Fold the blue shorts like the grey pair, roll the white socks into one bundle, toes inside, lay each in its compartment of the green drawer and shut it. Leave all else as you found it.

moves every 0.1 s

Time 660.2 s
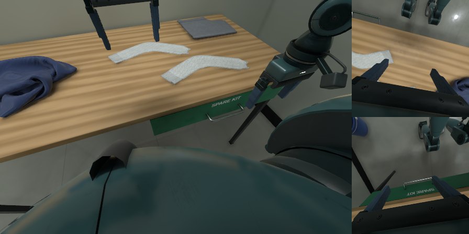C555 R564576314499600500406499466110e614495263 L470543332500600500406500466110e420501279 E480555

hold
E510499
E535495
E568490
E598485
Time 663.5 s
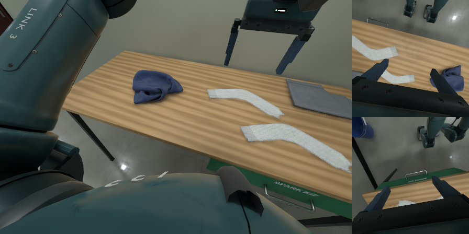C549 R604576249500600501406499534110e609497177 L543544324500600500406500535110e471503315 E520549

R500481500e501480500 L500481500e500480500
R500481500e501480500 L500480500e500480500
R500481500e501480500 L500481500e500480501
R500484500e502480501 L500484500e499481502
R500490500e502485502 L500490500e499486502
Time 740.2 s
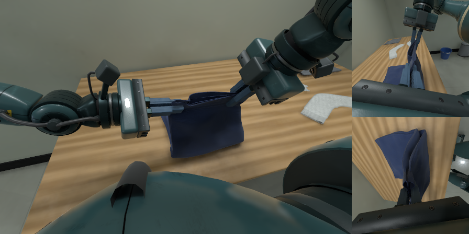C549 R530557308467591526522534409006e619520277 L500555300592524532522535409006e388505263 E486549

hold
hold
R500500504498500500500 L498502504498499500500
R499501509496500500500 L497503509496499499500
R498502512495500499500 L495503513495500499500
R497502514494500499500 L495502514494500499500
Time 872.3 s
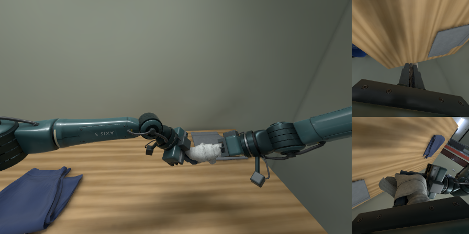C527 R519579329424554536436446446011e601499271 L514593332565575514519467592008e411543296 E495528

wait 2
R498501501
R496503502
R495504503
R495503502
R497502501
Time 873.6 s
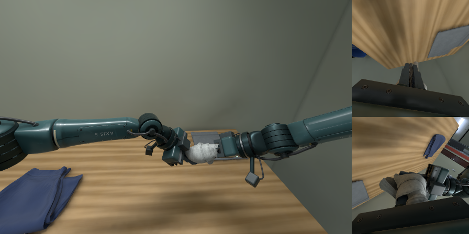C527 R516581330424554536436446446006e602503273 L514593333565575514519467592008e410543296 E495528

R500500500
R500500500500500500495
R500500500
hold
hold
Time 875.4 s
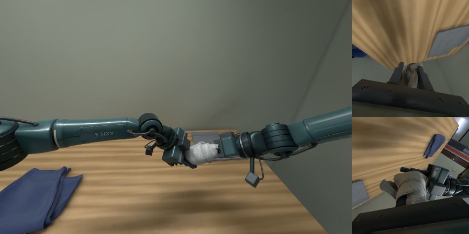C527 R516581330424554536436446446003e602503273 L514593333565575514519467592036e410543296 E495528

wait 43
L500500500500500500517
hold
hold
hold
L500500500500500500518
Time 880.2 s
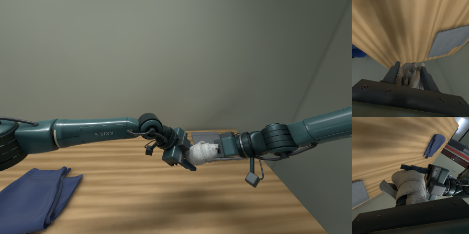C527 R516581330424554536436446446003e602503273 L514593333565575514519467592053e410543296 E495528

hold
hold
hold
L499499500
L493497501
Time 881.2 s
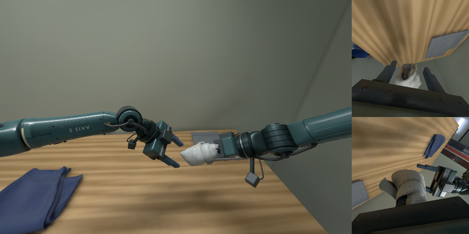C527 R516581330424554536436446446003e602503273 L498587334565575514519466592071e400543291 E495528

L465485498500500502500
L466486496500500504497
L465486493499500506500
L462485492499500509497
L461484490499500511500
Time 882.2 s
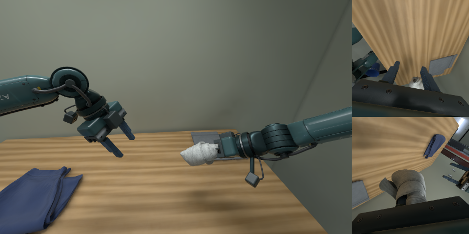C527 R516581330424554536436446446003e602503273 L459571325535593512530477593056e382530273 E495528

L467487489498500514500e496485489
L471489491498500512495e497489491
L477491493499500510500
L483493495500500508500
L491496497
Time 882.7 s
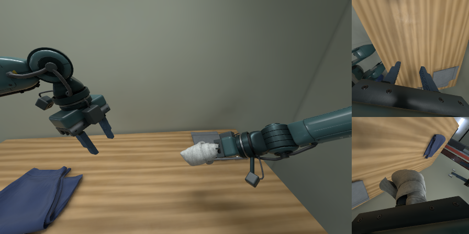C527 R516581330424554536436446446003e602502273 L445565321515598510534485593051e380524269 E495528

L497499499
hold
hold
hold
L500500500
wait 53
B500501500
B500503500
B500505500
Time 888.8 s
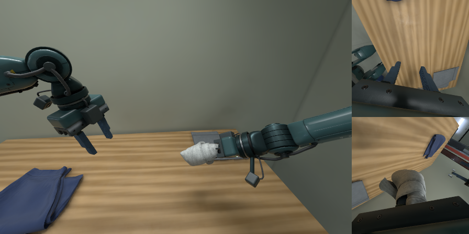C527 R516581330424554536436446446003e602502273 L444565320515598510534485593051e380524268 E495528

B500506500
B500507500
B500508500
B500509500
B500509500
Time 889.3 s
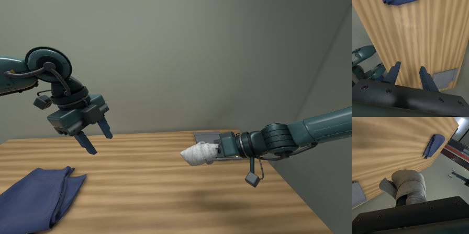C527 R516581330424554536436446446003e602502273 L445565320515598510534485593051e381524268 E495528

B500510500
B500510500
B500510500
B500510500
B500510500
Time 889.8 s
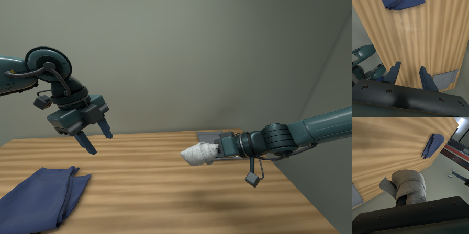C527 R516581330424554536436446446003e602502273 L445565320515598510534485593051e381524268 E495528

B500509500
B500508500
B500507500
B500506500
B500505500
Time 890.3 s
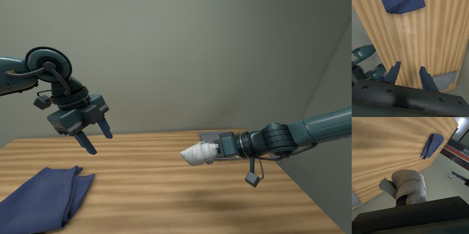C527 R516581330424554536436446446003e602502273 L445565320515598510534485593051e380524268 E495528

B500504500
hold
hold
B500501500
B500503500
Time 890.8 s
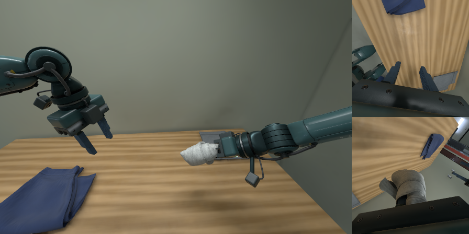C527 R516581330424554536436446446003e602502273 L444565320515598510534485593051e380524268 E495528

B500505500
B500506500
B500507500
B500508501
B500509501
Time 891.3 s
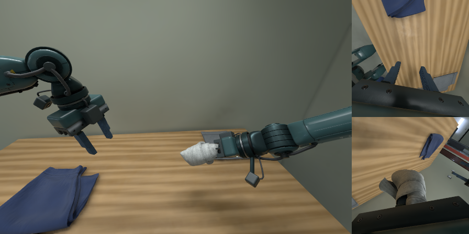C527 R516581330424554536436446446003e602502273 L445565320515598510534485593051e381524269 E495528

B500510500
B500511499
B500511500
B500510500
B500509500
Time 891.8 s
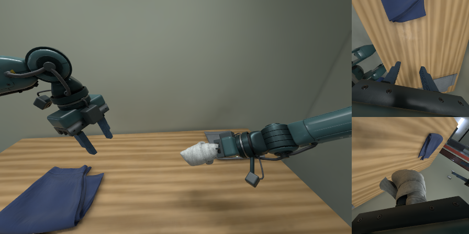C527 R516581330424554536436446446003e602502273 L445565320515598510534485593051e380524268 E495528

B500509500
B500509500
B500508500
B500506500
B500504500
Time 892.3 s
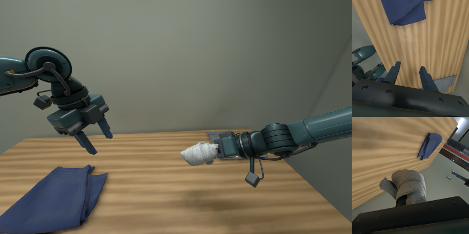C527 R517581330424554536436446446003e602502273 L445565320515598510534485593051e380524268 E495528

B500503500
hold
hold
B500502500
B500503500
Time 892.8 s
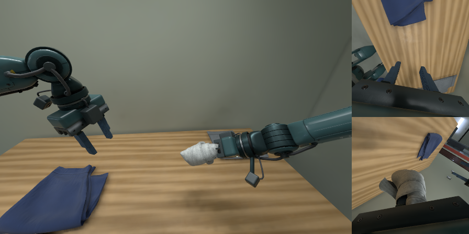C527 R516581330424554536436446446003e602502273 L444565320515598510534485593051e380524268 E495528

B500505500
B500506500
B500507500
B500508500
B500509500
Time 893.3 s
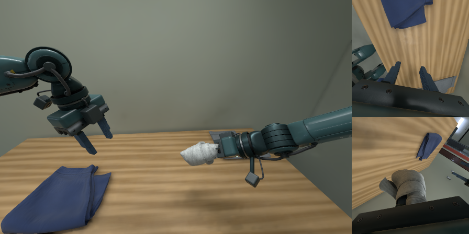C527 R516581330424554536436446446003e602502273 L445565320515598510534485593051e380524268 E495528

B500510500
B500510500
B500511500
B500510501
B500510501
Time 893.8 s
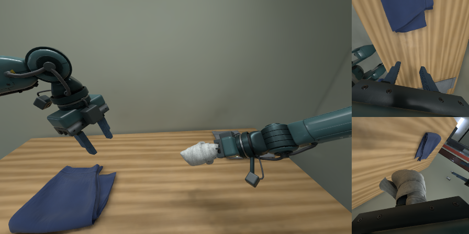C527 R516581330424554536436446446003e603502273 L445565320515598510534485593051e381524269 E495528

B500509500
B500509499
B500508500
B500506500
B500505500
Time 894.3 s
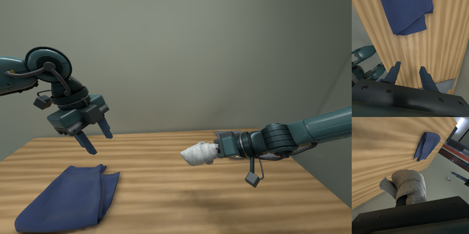C527 R517581330424554536436446446003e602502273 L445565320515598510534485593051e381524268 E495528

B500504500
hold
hold
B500502500
B500504500
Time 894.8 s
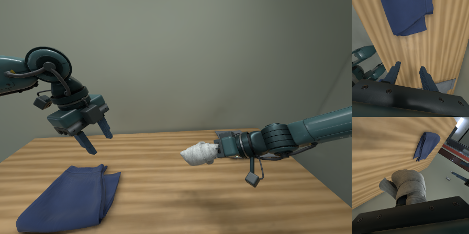C527 R516581330424554536436446446003e602502273 L444565320515598510534485593051e380524268 E495528

hold
hold
hold
hold
hold
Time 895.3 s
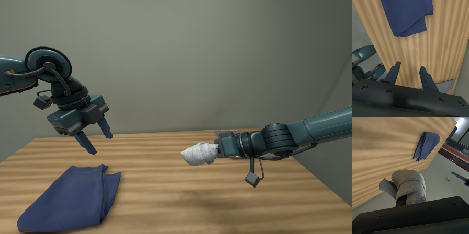C527 R516581330424554536436446446003e602502273 L444565320515598510534485593051e380524268 E495528

hold
hold
hold
hold
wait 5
R496502496498500501500
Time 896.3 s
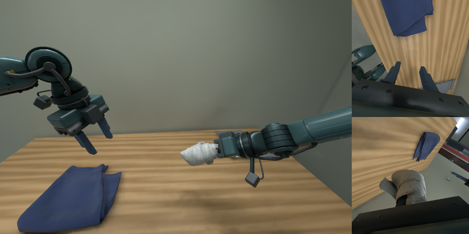C527 R516581330424554536436446446003e602502273 L445565320515598510534485593051e380524268 E495528

R493503492496500501500
R490505488495500502500
R487506485494499502500
R486506482493499503500
R485506481492499503500
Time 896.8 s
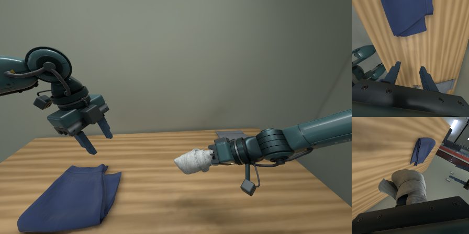C527 R511584324422555530438439451003e602505276 L445565320515598510534485593051e380524268 E495528

R485506480492499503500
R485506479492499502500
R487505479491499502500
R488504479491499502500
R487504478492499502500
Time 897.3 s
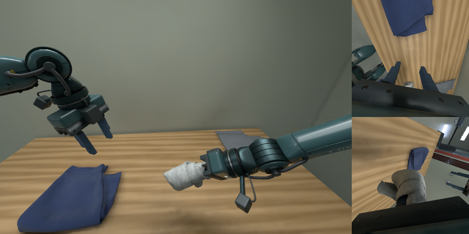C527 R503586313419555520442429460003e602509280 L445565320515598510534485593051e380524268 E495528

R488504478492499502500
R490503478491499502500
R490502478491498502500
R491502480493498502500
R493501483494499501500
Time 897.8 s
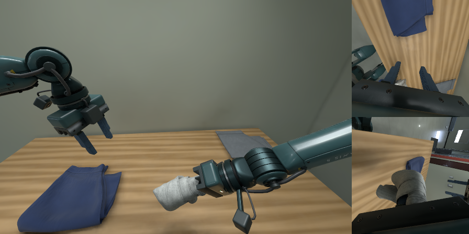C527 R498588302417555511445423469003e603514283 L445565320515598510534485593051e380524268 E495528

R495500487495499501500
R496500491497499501500
R498500495
hold
R500500500
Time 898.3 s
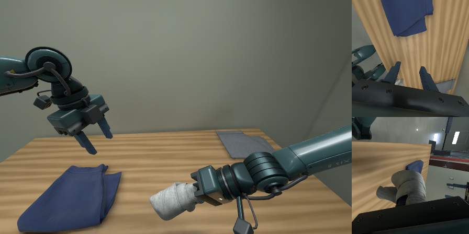C527 R496588297416554507446420473003e604518283 L445565320515598510534485593051e380524268 E495528

hold
hold
hold
hold
hold
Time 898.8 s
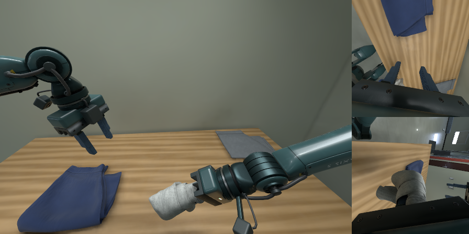C527 R496588297416554507446420473003e604518284 L445565320515598510534485593051e380524268 E495528

R500501500 L500501500
R500506500e498502500 L500505500e500505500
R500512500e497507500 L500512500e500513500
R499519500e499517500 L500519500e500519500
R500524500e504530501 L500525500e500523500
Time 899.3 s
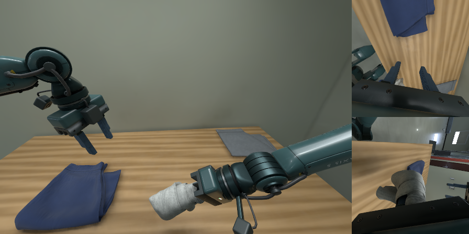C527 R496588297416555507446420473003e604517284 L445565320515598510534485593051e380524268 E495528

R500529500e509542502 L500529500e499525500
R500526500e505534501 L500525500e499524500
R500523500e501525500 L500523500e500523500
R500522499e500523500 L500522500e500523500
R500521499e500521500 L500522500e500522500
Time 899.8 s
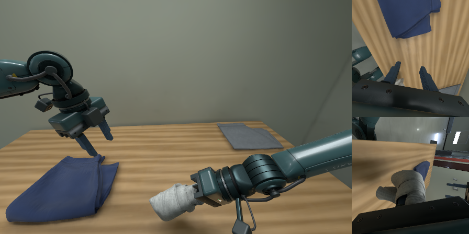C527 R496590297416555507446421473003e606522284 L445567320515598510534485593051e380525268 E495528

R500521500e500521500 L500521500e500521500
R500520500e499519500 L500520500e500520500
R500520500e499520500 L500520500e500520500
R500519500e499519500 L500519500e500520500
R500516500e496511499 L500516500e501519500
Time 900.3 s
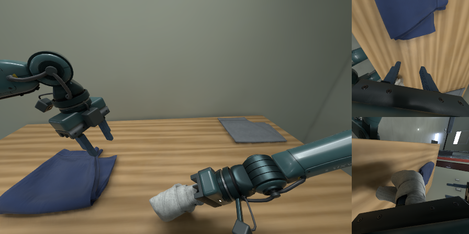C527 R496590297416555507446420473003e606522284 L445567320515598510534485593051e380525268 E495528

R500510500e492498498 L500510500e501514500
Re494495498
L500500500
hold
R500501500
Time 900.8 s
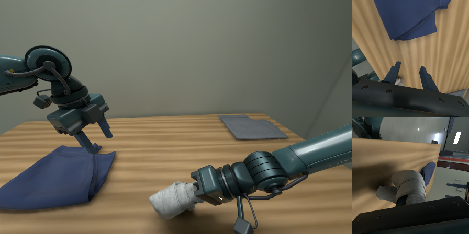C527 R496588297416554507446420473003e604517283 L445564321515598510534485593051e380524268 E495528

hold
hold
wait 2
E498508
E493530
E488556
